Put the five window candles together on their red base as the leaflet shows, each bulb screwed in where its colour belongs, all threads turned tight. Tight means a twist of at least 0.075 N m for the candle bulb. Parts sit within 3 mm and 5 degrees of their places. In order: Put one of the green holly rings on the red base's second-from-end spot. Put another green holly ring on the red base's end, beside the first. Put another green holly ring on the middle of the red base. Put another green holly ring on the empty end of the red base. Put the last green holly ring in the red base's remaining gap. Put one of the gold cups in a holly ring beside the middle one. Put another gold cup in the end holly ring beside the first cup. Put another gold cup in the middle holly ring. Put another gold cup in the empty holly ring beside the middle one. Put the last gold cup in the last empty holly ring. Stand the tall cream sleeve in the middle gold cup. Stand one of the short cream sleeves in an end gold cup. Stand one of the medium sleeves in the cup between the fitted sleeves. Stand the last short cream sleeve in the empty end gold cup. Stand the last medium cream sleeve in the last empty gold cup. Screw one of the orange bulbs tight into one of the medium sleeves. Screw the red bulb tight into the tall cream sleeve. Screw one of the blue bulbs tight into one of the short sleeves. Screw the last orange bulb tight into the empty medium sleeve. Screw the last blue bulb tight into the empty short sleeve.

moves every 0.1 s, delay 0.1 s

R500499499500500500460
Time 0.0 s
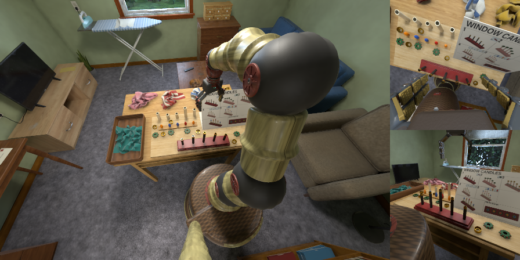C558 R521648380500600499589500546132e533532288

R492498499500501500460
R480497500500502500460
R467498501500504500500
R458501501500505500500
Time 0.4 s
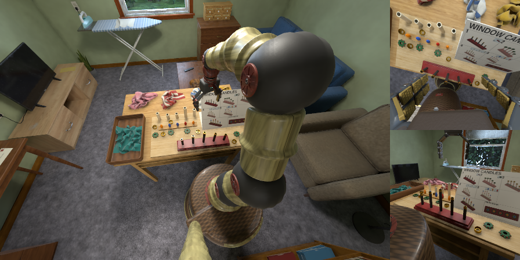C558 R516648381500600499590500544130e532532288

R459510500500505501460
R465522500500505501460
R473536500500506501460
R478547501501506501467
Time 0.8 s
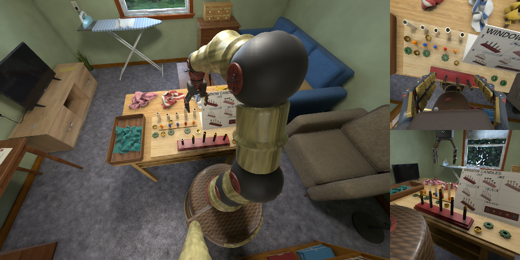C558 R500654381501600499593499537098e528533293

R481553501501506501500
R481555500501506501500
R481554500500507501500
R480554500501507502500
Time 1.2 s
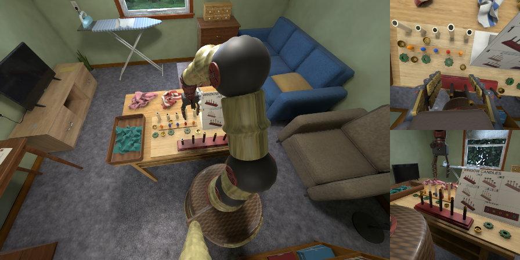C558 R492676381501600499596499528071e521539304

R483555499501506501500
R487556499501506501500
R492553500501506501500
R497550499501506501500
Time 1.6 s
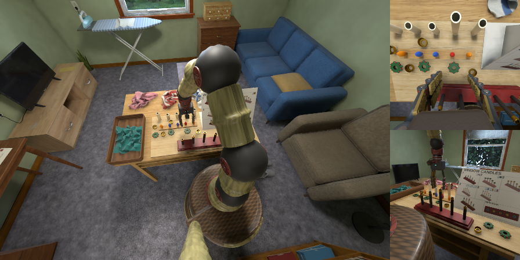C558 R485699381501600499598499519070e514549316

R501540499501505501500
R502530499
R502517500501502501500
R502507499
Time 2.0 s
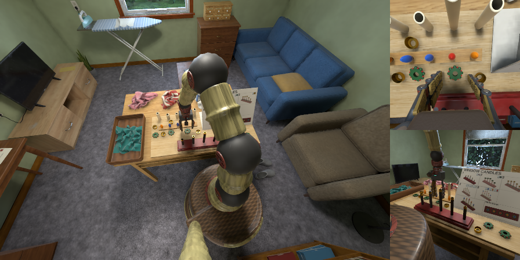C558 R484714381500600499599500514070e509558325

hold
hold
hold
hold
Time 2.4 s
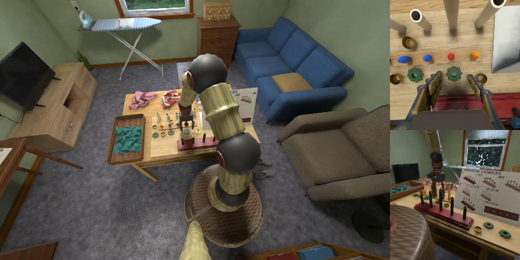C558 R485715381500600500599500513070e509559326

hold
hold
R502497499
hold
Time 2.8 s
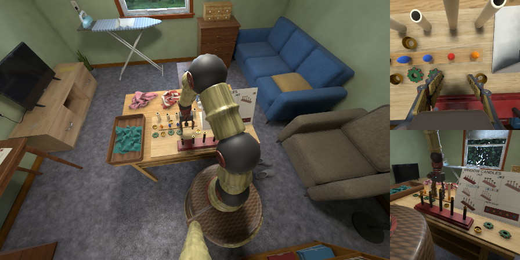C558 R485715381500600500599500513070e509559326

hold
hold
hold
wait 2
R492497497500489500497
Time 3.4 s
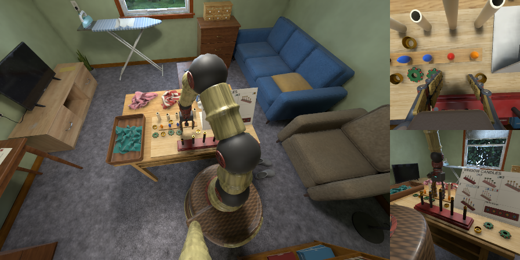C558 R485715381500600500599500513070e509559326

R482495495500477500500
R473494493500467500500
R470494492500463500500
R472495493500464500500
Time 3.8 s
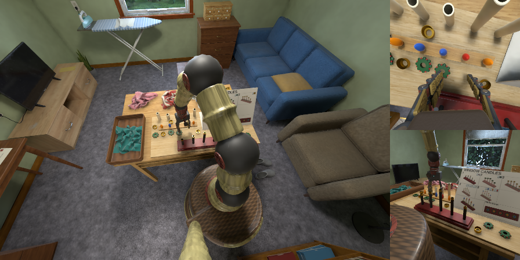C558 R477714379500600500589500545067e506559325

R478497495500469501500
R488503496500475501500
R495507498500481501500
R499506499500489500500
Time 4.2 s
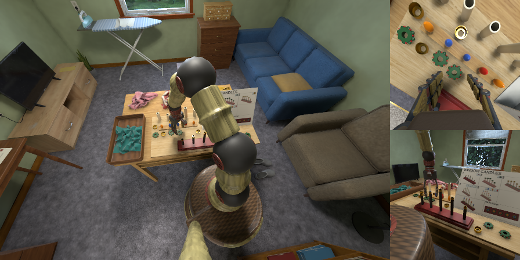C558 R469714377500600500563500578067e502560324

hold
R501498499
hold
hold
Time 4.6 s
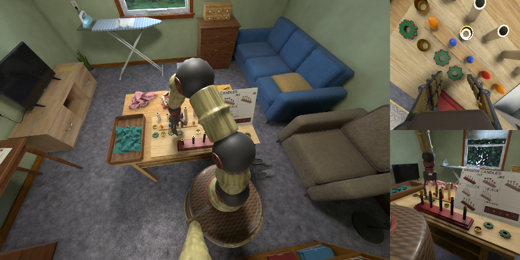C558 R469715377500600500558500581067e501561324

hold
R502508500
R502517500
R502521499
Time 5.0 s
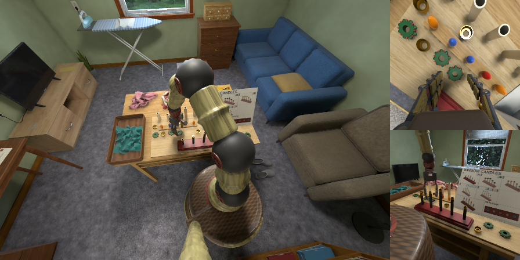C558 R469717377500600500558500581067e500561325

R501516500500500501500
R501509499
hold
hold
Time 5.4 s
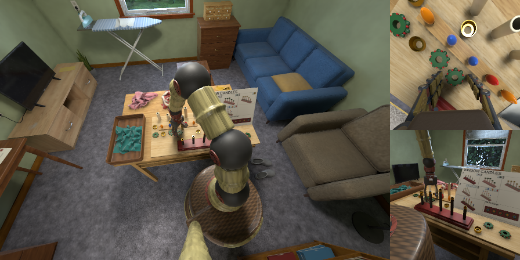C558 R469724377500600499558501581067e499566328

R501498499500500500475
hold
hold
hold
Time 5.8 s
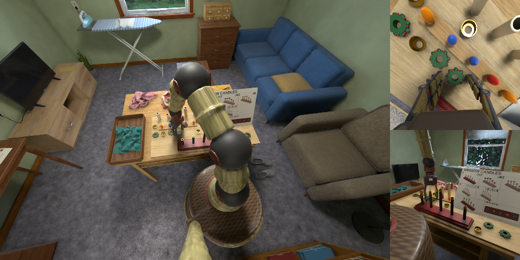C558 R469724377500600500558501581066e498566328

hold
hold
hold
hold
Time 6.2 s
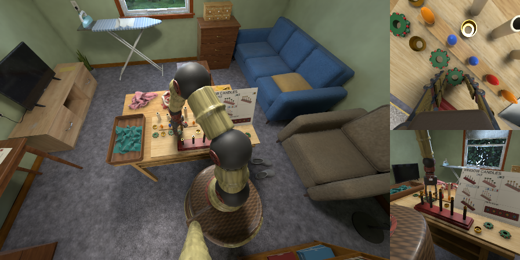C558 R469724377500600500558501581052e498566328

hold
hold
R502487499
R504475498500502500500
R510464494500507500500
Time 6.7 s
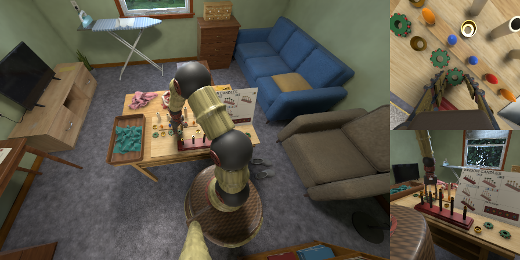C558 R469721377500600500558500581051e499565327

R517463488500513500500
R522463485500517500500
R525466484499519500500
R525467484499519500500
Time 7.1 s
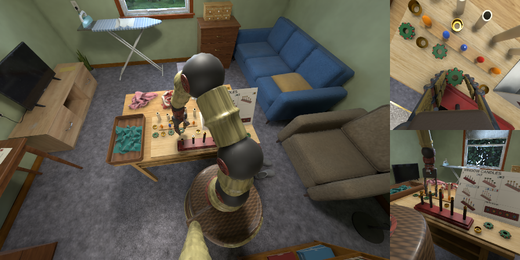C558 R475707372499600500573500569051e506554319

R525468484499519499500
R525467484499520499500
R525468484499520499500
R525468484499520500500
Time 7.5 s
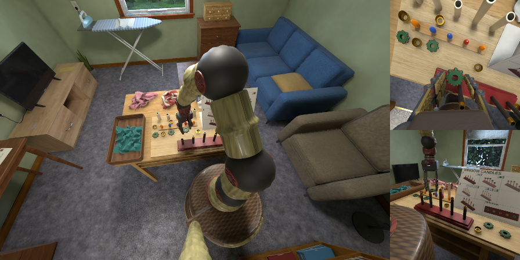C558 R485694366499600500589501546051e515545307

R525468484499519500500
R521472486499516500500
R517480489499514499500
R511493493499511499500
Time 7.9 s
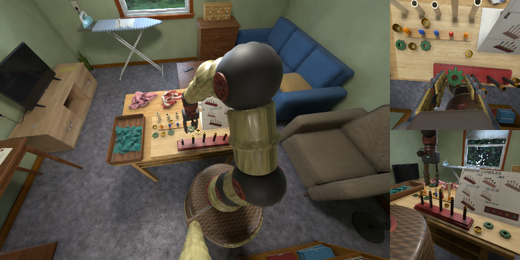C558 R493683361499600500597501523051e522538295

R506501497500509499500
R503504498
R502501499500502500500
hold
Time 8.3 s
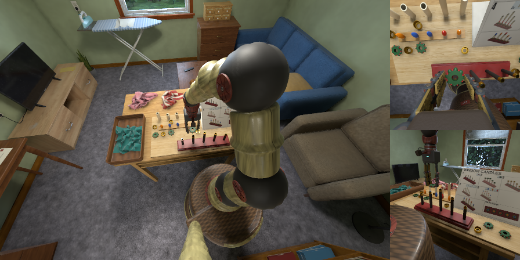C558 R496683359500600500599500513051e524537293

hold
hold
hold
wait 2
R502501491
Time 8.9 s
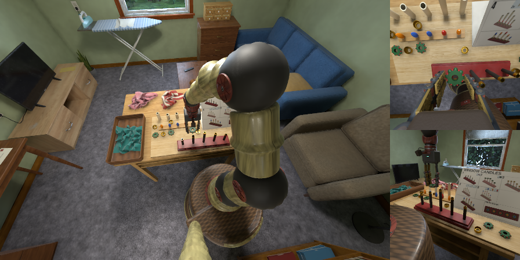C558 R496683359500600499599500513051e524537293

R503505482
R503507479
R502507483
R501507491
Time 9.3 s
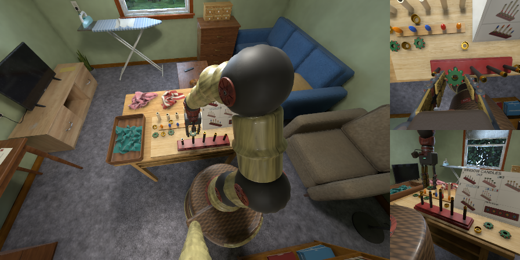C558 R496685353500600500599500513051e524537291

R501508497
R501508500
R502507500
R502504499
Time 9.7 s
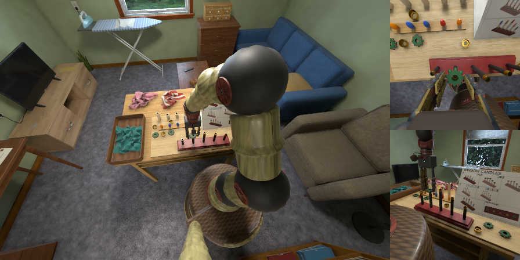C558 R496689352500600499599500513052e524538292

hold
hold
R501501500
R501500500
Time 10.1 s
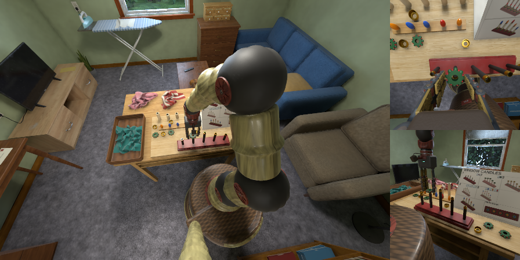C558 R496689352500600500599500513051e523538293

hold
R501500498
hold
hold
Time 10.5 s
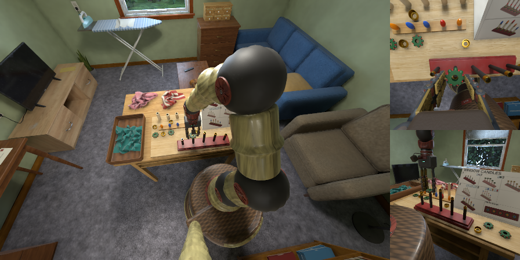C558 R496689352500600500599500513051e523538293

R502500497
R503500497
R503500498
R503500500
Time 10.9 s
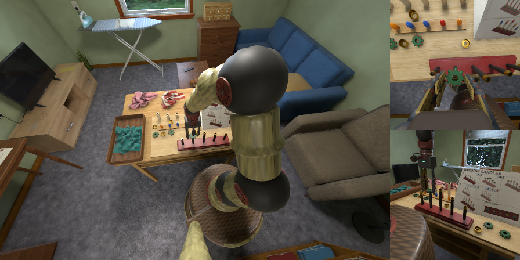C558 R496689352500600500599500513051e524538292

R502499501
R501498501
R500498500
hold
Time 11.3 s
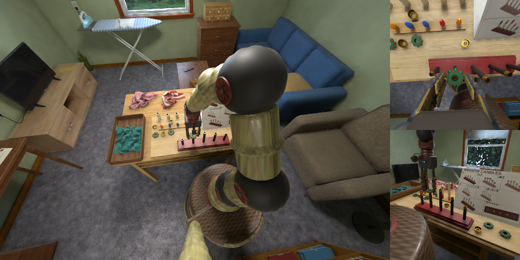C558 R497689352500600499599500513051e524538293

R500500499
R501501499
R501501499
hold
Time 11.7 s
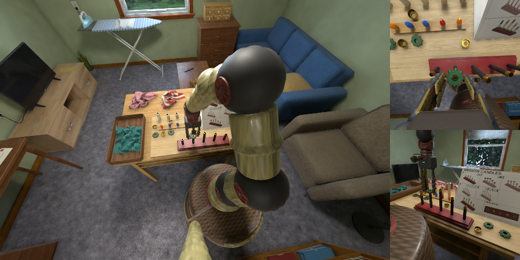C558 R496690352500600499599500513051e523538293

hold
hold
R501504499
R501509499
R501508499
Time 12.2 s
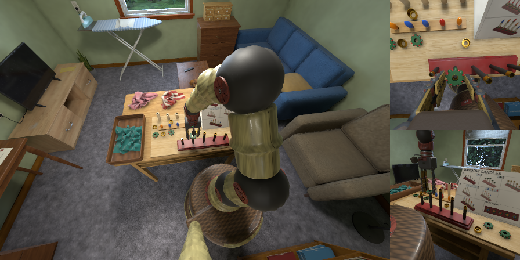C558 R496691352500600499599500513051e523538294

hold
hold
hold
R501508499
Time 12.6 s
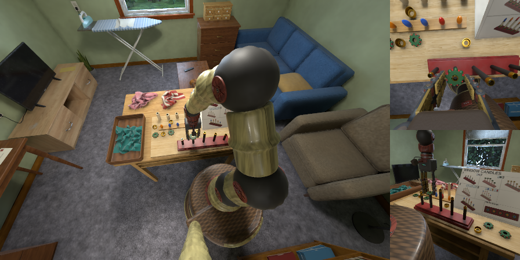C558 R496693352500600499599500513051e522539295

R501519500
R501531500
R501536500
R501536499
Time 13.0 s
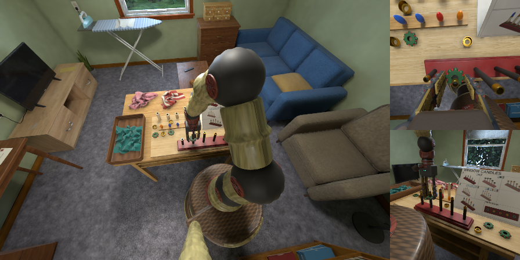C558 R496702352500600499599500513051e520543301

R501531499
R501524499
R501517499501500500511
R501508499
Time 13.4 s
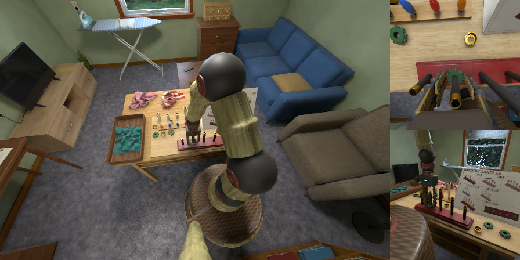C558 R497715352500600499599500513051e515550311

R501502499
hold
hold
hold
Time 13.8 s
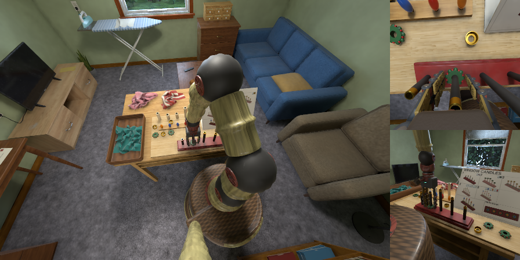C558 R497716352500600500599500513061e515552312

hold
hold
R501485499500499500500
R501471499500497500500
R501454500500494501500
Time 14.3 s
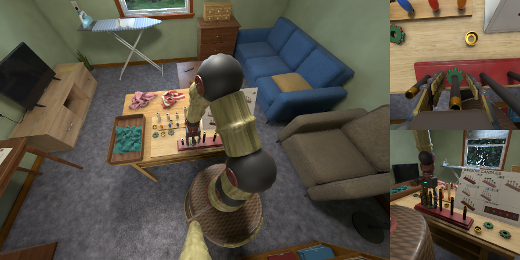C558 R497715351500600499599500513062e515551311

R501446499499492500500
R500443501500492500500
R499448501500492500507
R493460502499493500500
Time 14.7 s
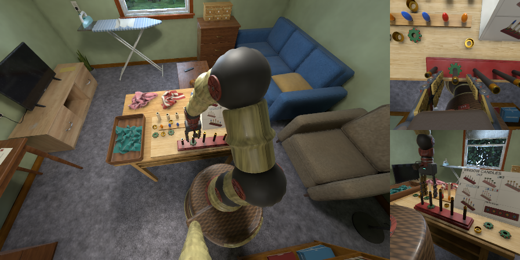C558 R496695352500600500597500523062e522540297

R485474504499493500500
R474492508499493499500
R465505510499493500500
R456515512500492500500
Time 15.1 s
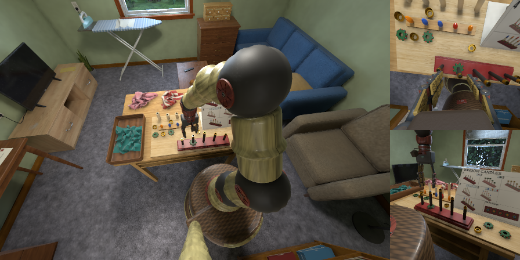C558 R490684354500600500595500532069e522537292

R450519513500492501500
R447520514500491501500
R447520514500491501500
R448520514501491501500
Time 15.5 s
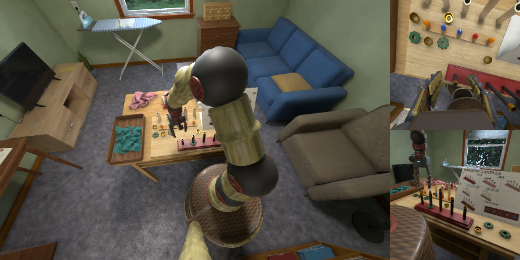C558 R471692359501600499590500543070e510543302

R448521514501492502500
R447520515501491502500
R447520515500491502500
R448520515500491502500
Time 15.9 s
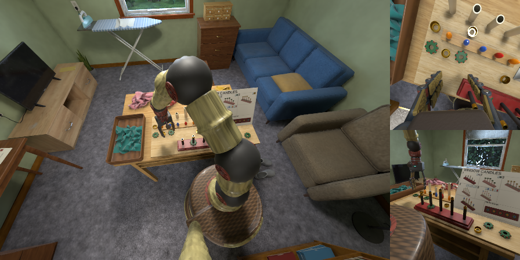C558 R450700365501600499584499554069e496553312

R450520514500492502500
R455517512501493502500
R463515510501494501500
R476513507501495501500
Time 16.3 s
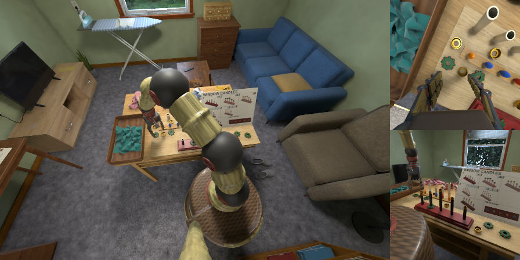C558 R430709370501600499578500563070e483565318

R488513504501496502500
R497508501
hold
hold
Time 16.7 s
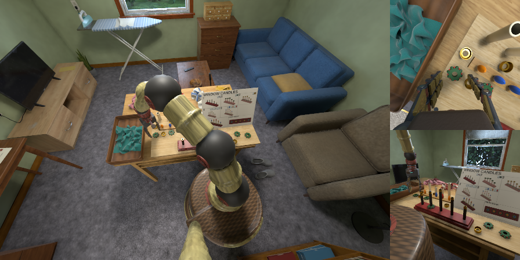C558 R423715372500600499574500567070e478571321

R501499500500500500500
R501499500
R501504500
R502513499
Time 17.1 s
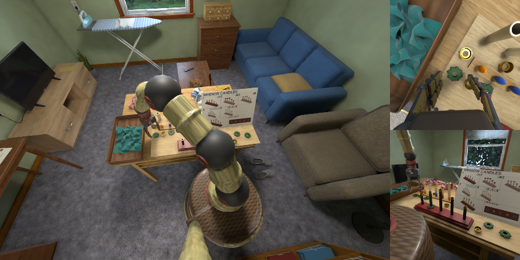C558 R422715372500600499574500567069e477571321

R503520498
R502519499
R501512500
R501505500
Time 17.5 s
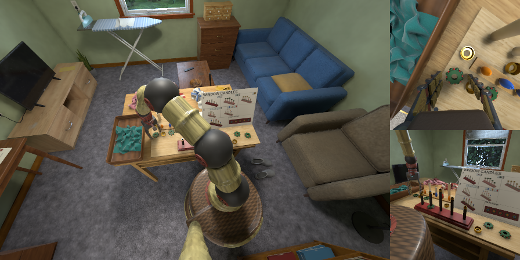C558 R423722372500600499574500567070e475575323

hold
hold
R501498499500500500472
hold
